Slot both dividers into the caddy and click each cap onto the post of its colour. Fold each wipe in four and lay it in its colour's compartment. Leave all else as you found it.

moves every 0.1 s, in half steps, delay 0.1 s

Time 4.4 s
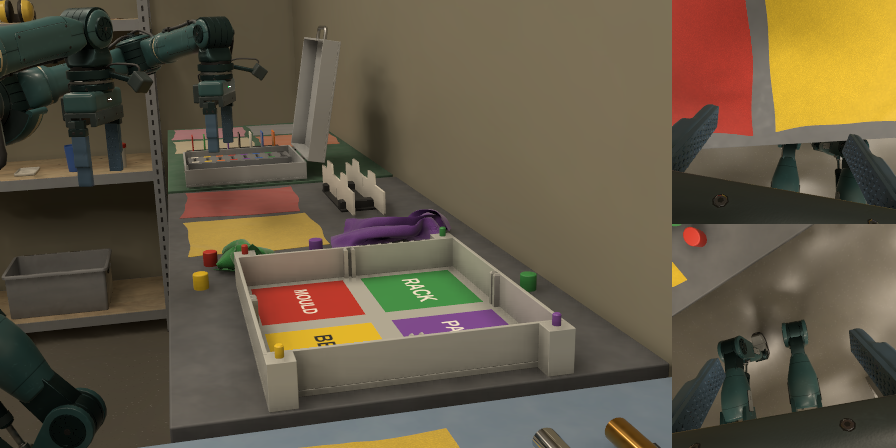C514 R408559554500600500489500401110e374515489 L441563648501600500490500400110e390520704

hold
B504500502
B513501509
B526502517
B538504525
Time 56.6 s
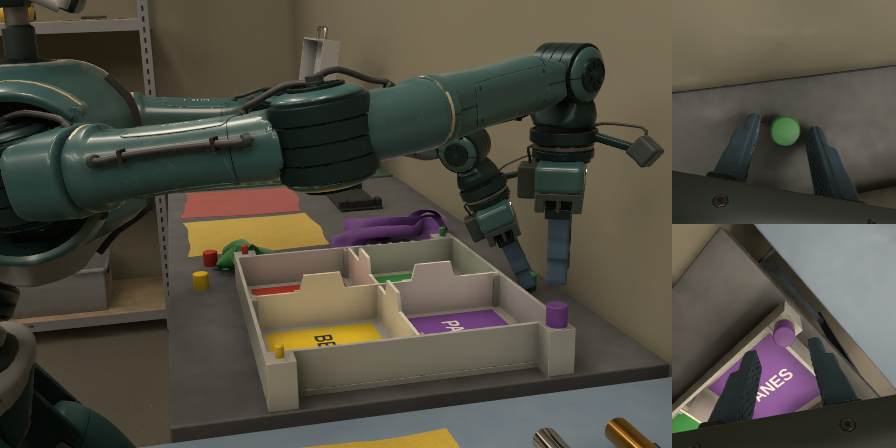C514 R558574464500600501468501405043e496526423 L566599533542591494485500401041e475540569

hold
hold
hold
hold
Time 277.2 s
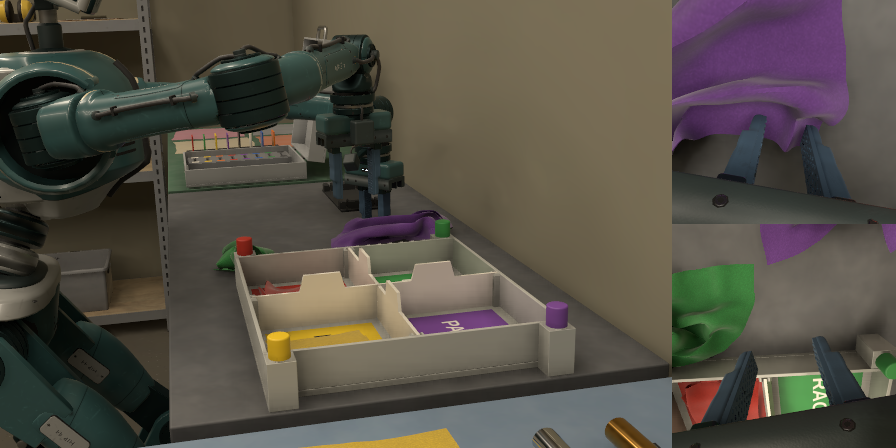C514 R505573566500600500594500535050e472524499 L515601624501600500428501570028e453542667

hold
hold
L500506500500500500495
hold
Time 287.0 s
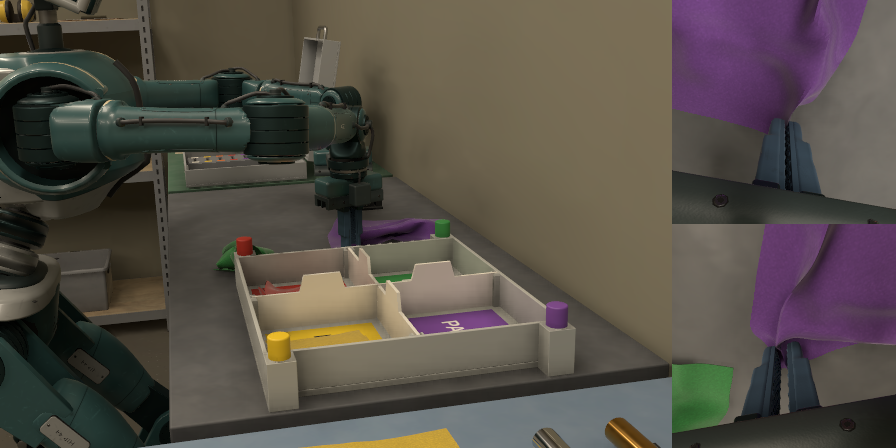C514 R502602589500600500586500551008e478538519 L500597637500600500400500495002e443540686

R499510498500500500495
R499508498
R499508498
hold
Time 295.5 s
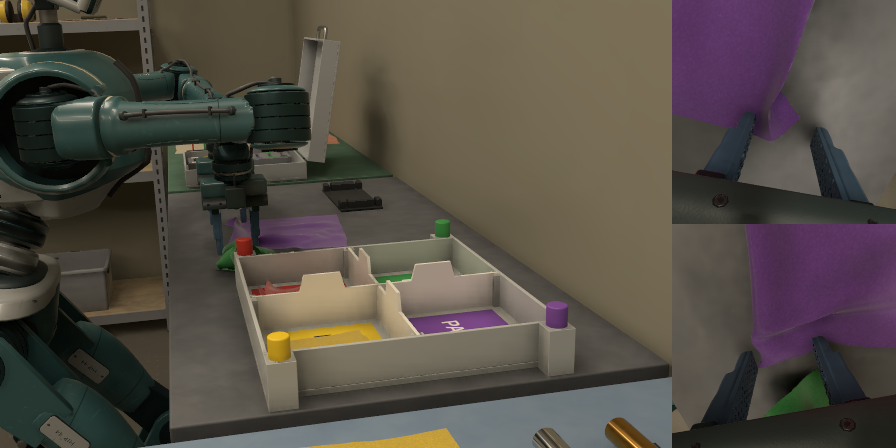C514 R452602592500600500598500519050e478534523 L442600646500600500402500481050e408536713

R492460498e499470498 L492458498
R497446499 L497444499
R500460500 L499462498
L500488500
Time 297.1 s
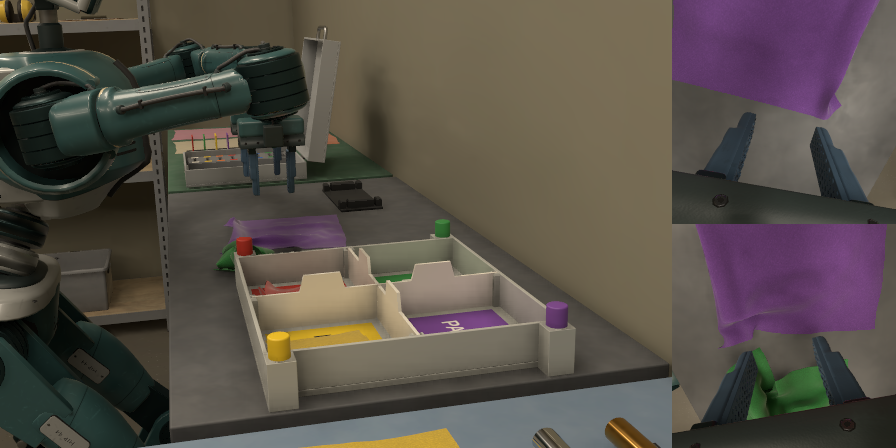C514 R472575599499600500598501519050e477522525 L463575646500600500402500481047e419524706

R516486507e497484507 L517488501499500498500
Re499496503
hold
hold
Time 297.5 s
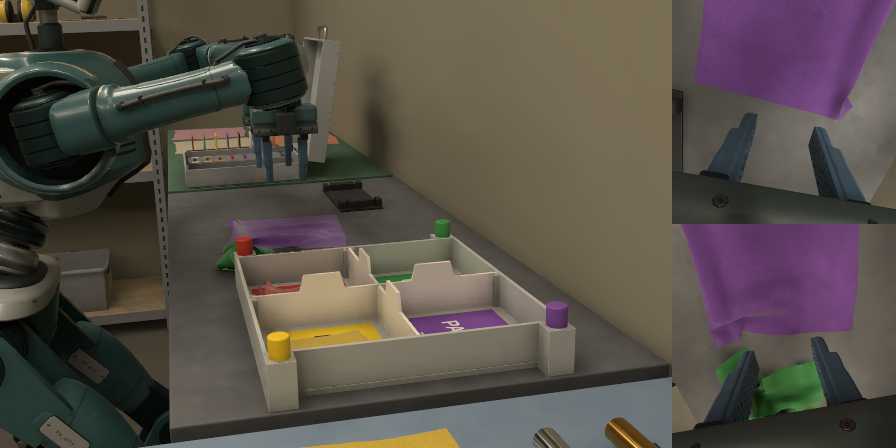C514 R475573601500600500598500519047e477520526 L466573647500600500402500481047e420524706

hold
L500500500
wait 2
R497514499500504500500 L501512497
R493528500500508500503 L501528497500502500503
R489544497500512500500 L501544497500506500500
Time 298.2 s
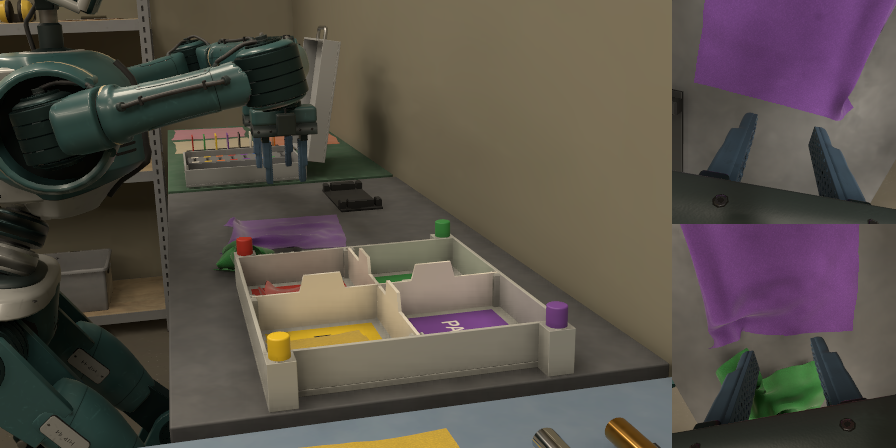C514 R475575600500600500599500517047e477522526 L467575646500600500402500481047e420525706

R485556498500516500500 L500552496500506500500e504514500
R483560499500516500500 L500558496500506500500
R485562498500516500500 L501558495500506500500
R487562498500512500500 L501560497500504500500
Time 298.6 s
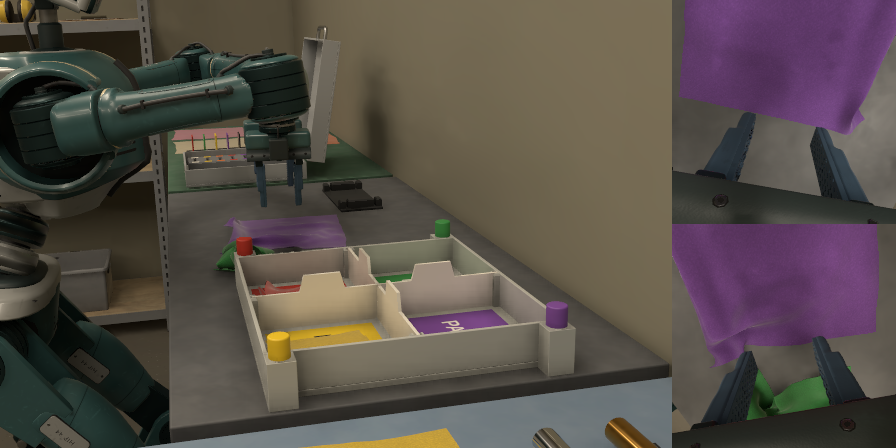C514 R472587600500600500600500506050e478527526 L467586645500600500401500486050e422529706

R493560500500506500500 L500558500
R497550499 L500546500
R500536500 L500532500
R500522500 L500522500
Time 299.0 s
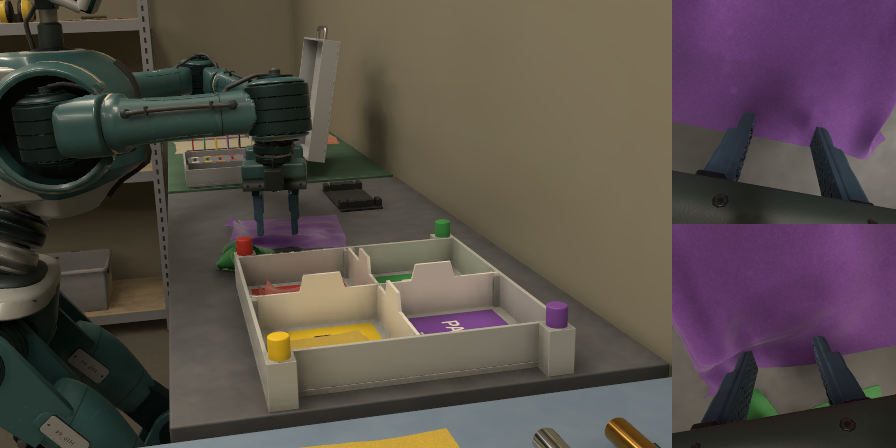C514 R470599600500600500600500502050e479533526 L467597645500600500401500487050e422534705

R501514502 L500514500
R500510500 L500510500
R500510500 L500510500
R500510500 L500510500
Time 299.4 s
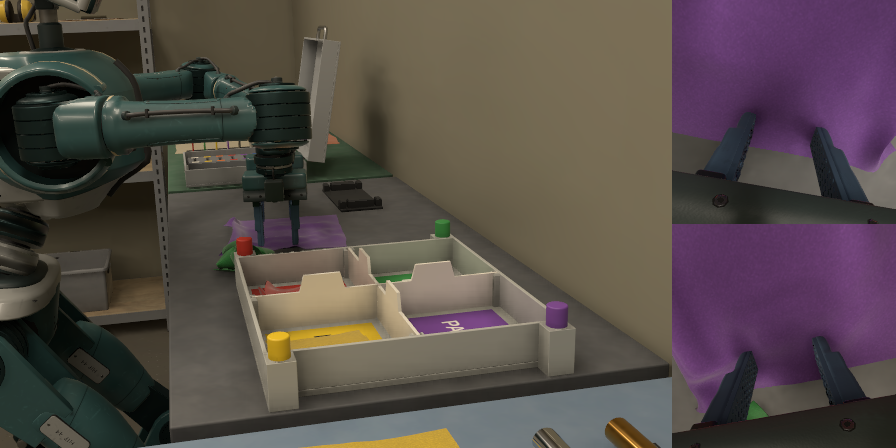C514 R470602600500600500600500502050e479535526 L467600645500600500401500487050e422535705

R500508500 L500508500
R502508499
hold
hold
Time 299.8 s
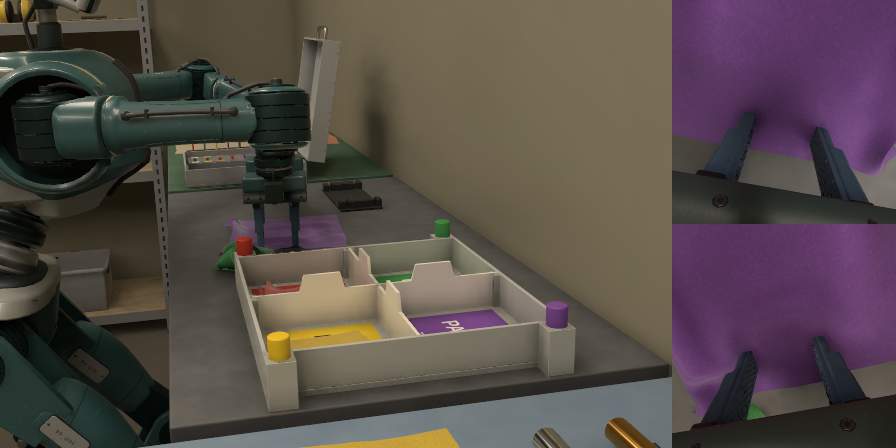C514 R470602600500600500600500502050e479535527 L467601645501600500401501487050e422535705

R500508500500500500494 L500508500499500503494
hold
hold
hold
R502508499500500500495 L497508499501502502495
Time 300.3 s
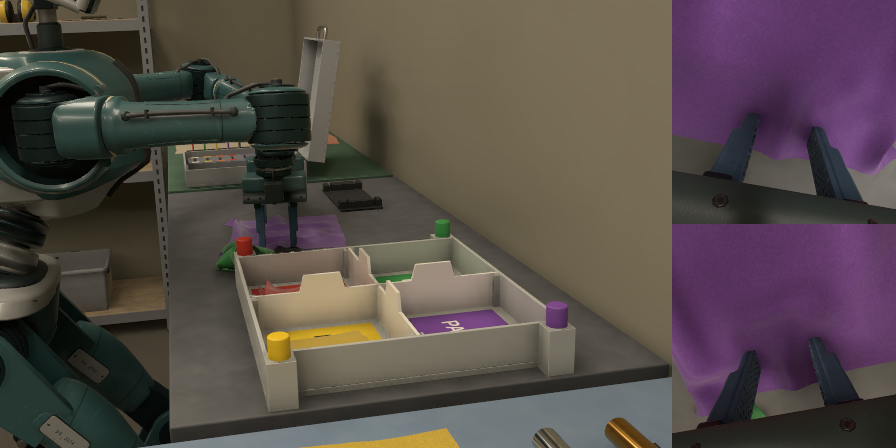C514 R470602600500600500600500502044e479535527 L467601645501600500401501487044e423535705

R502510499
L498510501499500503500
hold
R502510499500500500495 L498510501498500501495
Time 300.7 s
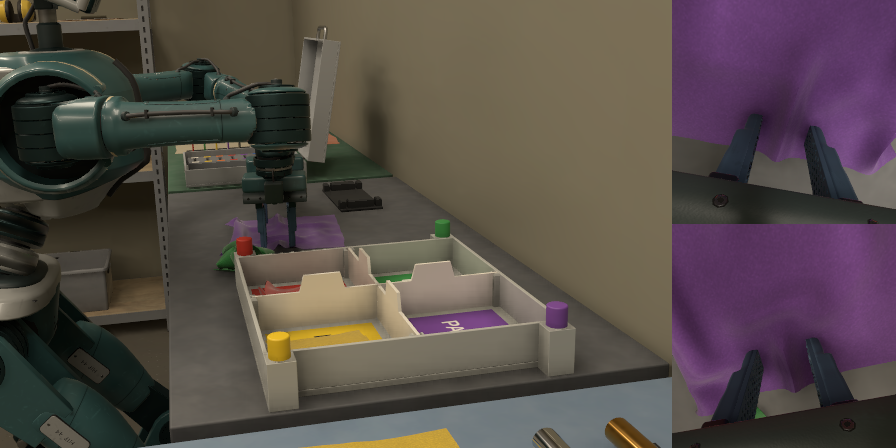C514 R470602600500600500600500502039e479535527 L467601645501600500401501487039e423535705

L498508501
R502508499
hold
R502508499500500500495 L498508501501500502495
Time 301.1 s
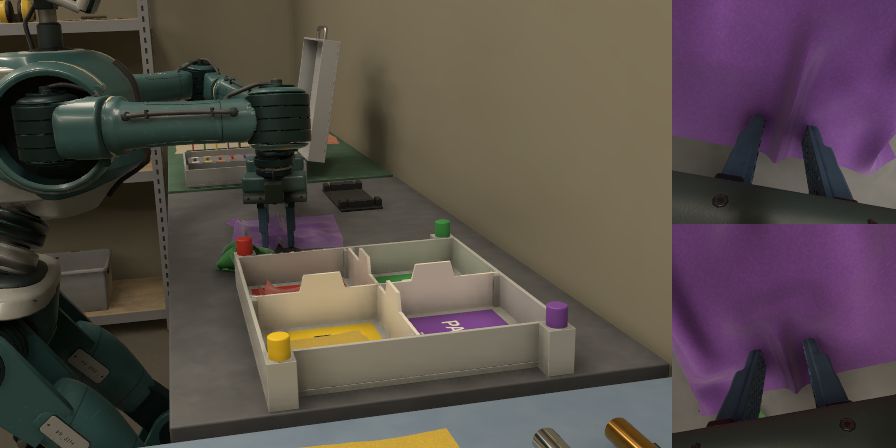C514 R470602600500600500600500502035e479535527 L467601645501600500401501487034e422536705

R502510499
L498510501
hold
R501510497498500501494 L498510501499500503495
Re500496500 L498508501
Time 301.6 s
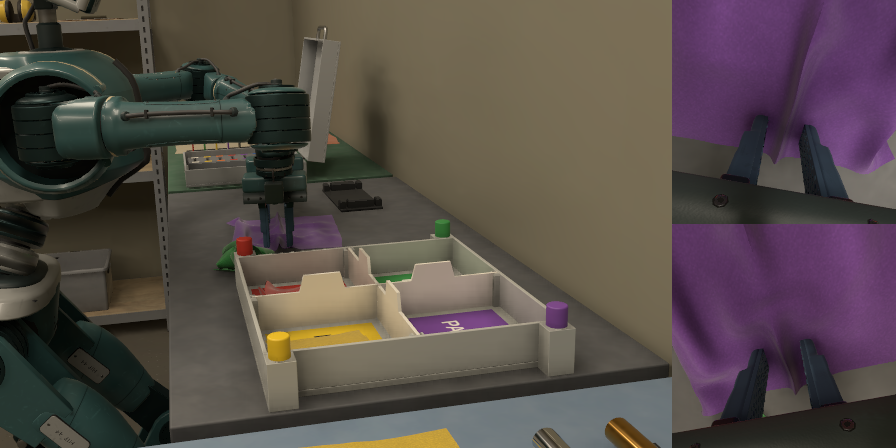C514 R470602600500600500600500502025e479535527 L467601645501600500401501487025e423536705

R500508500
R500508500500500500500
R499508498500500500496 L498508501500500500495
hold
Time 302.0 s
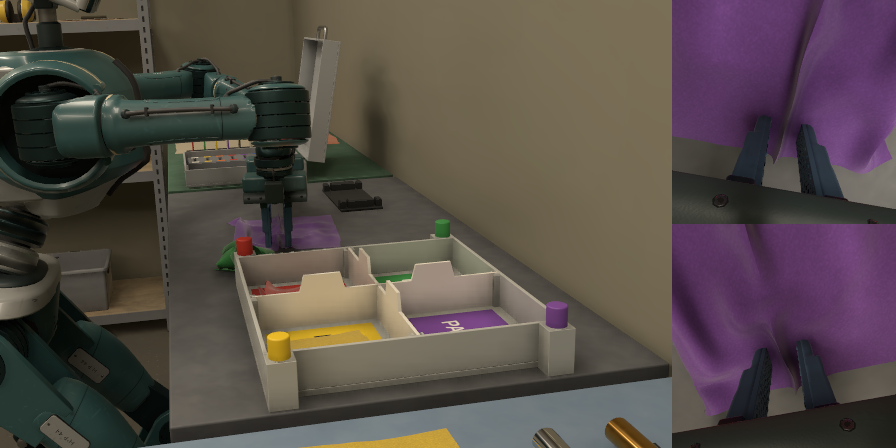C514 R470602600500600500600500502020e479534527 L467601645501600500401501487020e423535705

R502510499 L498510501499500503500
hold
R502510499500500500494 L498510501499500503495
hold
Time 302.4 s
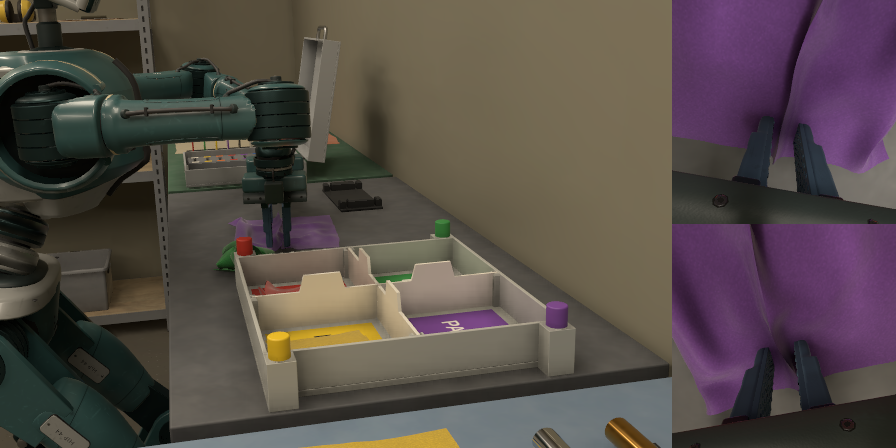C514 R470602600500600500600500502016e479534527 L467601645501600500401501487016e423535705

R499508498500500500495 L497508502501500502495
hold
R502510499500500500497 L498510501499500503497
hold
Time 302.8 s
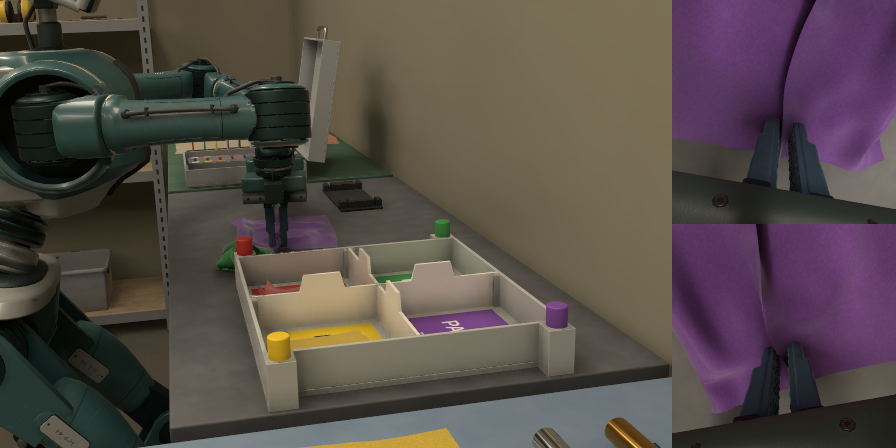C514 R470602600501600500600499502006e479534527 L467601645501600500401501487006e423535705

L498508501500500500495
hold
hold
hold
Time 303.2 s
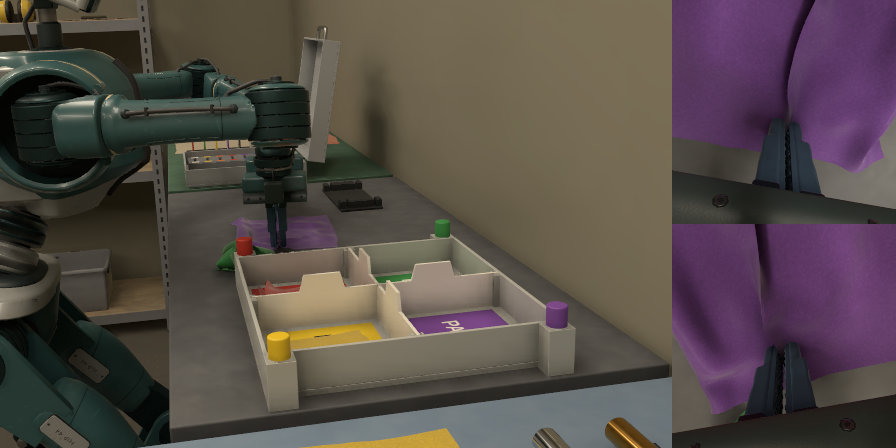C514 R470602600501600500600499502005e479534527 L467601645501600500401501487002e423535705

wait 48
R502498499 L498498501
R503484498 L498484504
R509464499501500502495 L501466506
R513452499500498500500 L506454506e499474498
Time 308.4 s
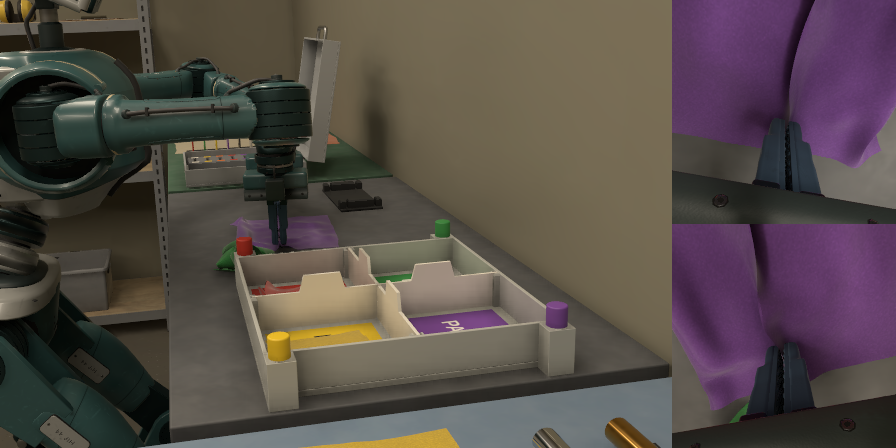C514 R471598600500600500600500502002e479533526 L467597646501600500401501487002e422534706

R523452503500496500500 L515454505499498503500
R529456506500492500500 L523456507499496503500
R535458507500492500500 L527458510500496500500
R535460507500492500500 L530458510
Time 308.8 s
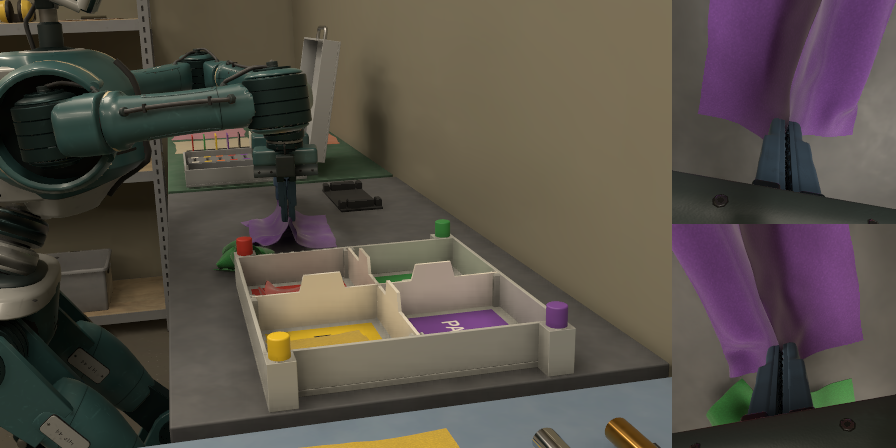C514 R477588600500600500600500506002e478528526 L471587647500600500401500485002e423529705

R536460509500492500500 L531458509500498500500
R537460508499492498500 L530460507500496500500
R537460508500492500500 L530460510
R536460509500492500500 L530458510500498500500
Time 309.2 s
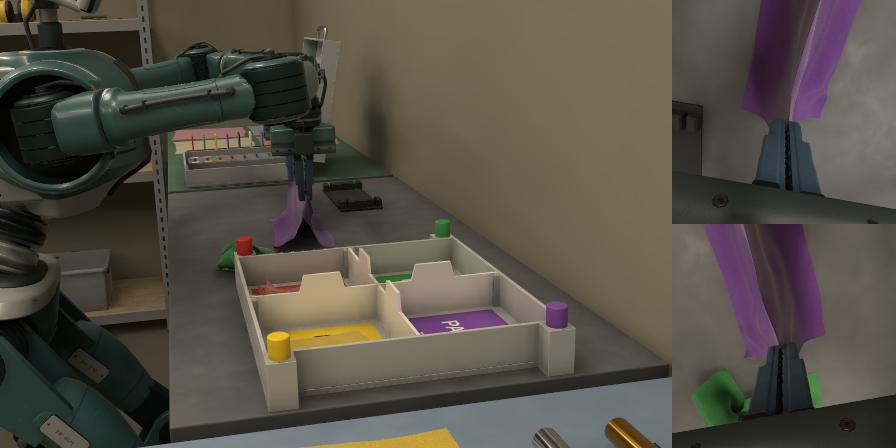C514 R485579602500600500599500512002e478525528 L478578649500600500401500483002e425526703

R535460507500492500500e496478512 L531460509502496499500
R535460507500492500500e495476515 L528460508e511478487
R529468506499492498500 L523468507500498500500e506482491
R521478504 L516478507500498500500e506486491
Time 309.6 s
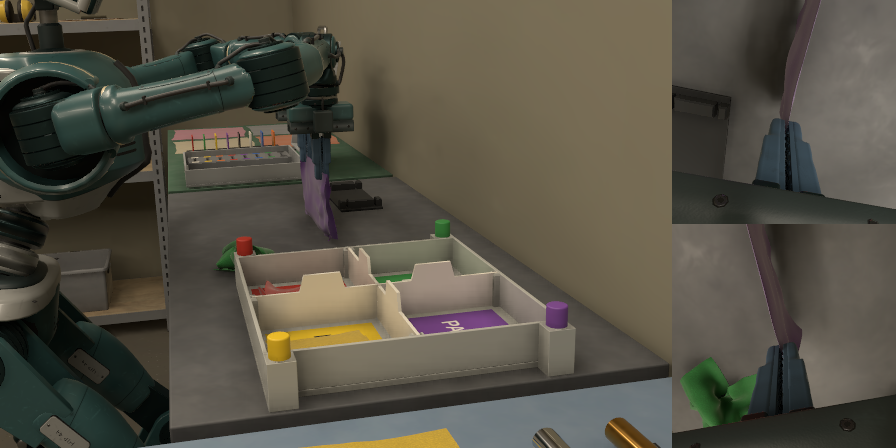C514 R492571604500600500598500518002e477520531 L484570651500600500402500482002e427522700

R513488502 L509490504e502494496
hold
L500500500
R499502498500498500500
